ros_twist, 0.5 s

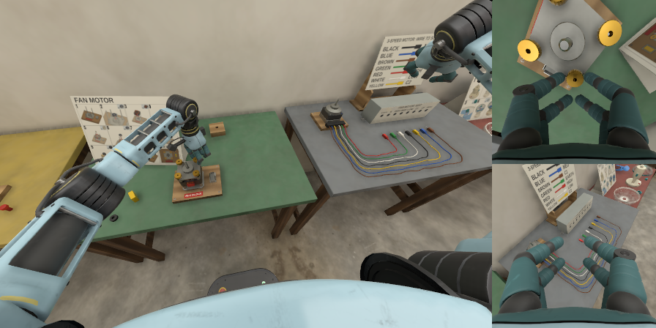R 523 -610 1239, 47 -67 -57, -82 -58 0, 28, tips 18 -22 131, 19 22 131, -19 22 131, -19 -23 131. L 576 95 940, 0 0 -100, 83 56 0, 26, tips 19 22 131, 19 -21 131, -19 -9 128, -19 10 127. Base. Camera 128 -15 1445, 60 -10 -79, -17 -99 0

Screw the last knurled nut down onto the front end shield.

right_twist: {linear: {x: 0.000, y: 0.001, z: 0.000}, angular: {x: 0.00, y: 0.00, z: 0.00}}
right_gripper: {position: 0.028}
right_thumb: {thumb_x: 0.000, thumb_y: 0.000, thumb_z: 0.000}
right_index: {index_x: 0.000, index_y: 0.000, index_z: 0.000}
right_middle: {middle_x: 0.000, middle_y: 0.000, middle_z: 0.000}
right_ring: {ring_x: 0.000, ring_y: 0.000, ring_z: 0.000}
left_twist: {linear: {x: 0.007, y: 0.036, z: -0.001}, angular: {x: 0.01, y: 0.00, z: 1.98}}
left_gripper: {position: 0.020}
left_thumb: {thumb_x: -0.001, thumb_y: -0.003, thumb_z: 0.000}
left_index: {index_x: 0.000, index_y: 0.004, index_z: 0.000}
left_middle: {middle_x: 0.000, middle_y: -0.016, middle_z: 0.005}
left_ring: {ring_x: 0.000, ring_y: 0.018, ring_z: 0.007}
cmd_vel: {linear: {x: 0.000, y: 0.000}, angular: {z: 0.000}}
